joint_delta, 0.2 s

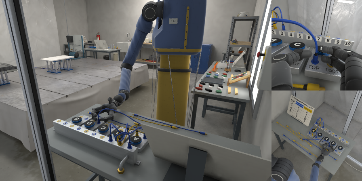R joints -17 25 -8 97 26 -3 112, 704 -502 58, 96 -26 -11, -25 -96 7, 24, tips 0 -24 159, 15 23 160, -15 23 160. Torso joints 925. Base. Camera 1641 -108 605, -93 -15 -34, -16 99 0

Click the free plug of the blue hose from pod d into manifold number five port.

R498499500501501501500499t500500500i500501500m500500500
